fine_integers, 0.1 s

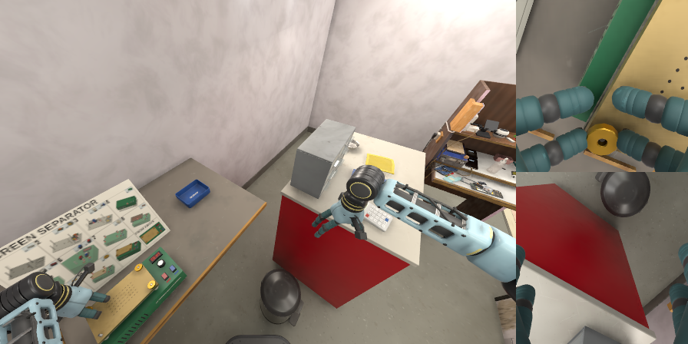R 418 -256 255, 0 0 -100, 0 100 0, 112, tips 19 -66 131, 19 66 131, -19 66 131, -19 -66 131. L 248 517 95, 9 -1 -100, -17 -99 -1, 11, tips 19 14 107, 19 -13 106, -19 -17 109, -19 18 109. Base. Head 0 43. Camera 135 1 776, 73 0 -68, 0 -100 0
41835,-25638,25512,37,-31409,18,11170,1857,-6593,13112,1857,6580,13117,-1857,6583,13116,-1857,-6581,13117,24752,51726,9493,-31266,2708,-1394,1064,1857,1384,10709,1857,-1300,10621,-1857,-1690,10942,-1857,1788,10876,0,0,0,-4,7513

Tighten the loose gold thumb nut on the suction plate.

41833,-25667,25504,36,-31422,12,11170,1857,-6583,13117,1857,6567,13123,-1857,6567,13123,-1857,-6567,13123,24264,50722,9540,-29624,11339,-1353,1036,1857,1375,10701,1857,-1281,10606,-1857,-1044,10581,-1857,1308,10661,0,-4,1,-6,7512
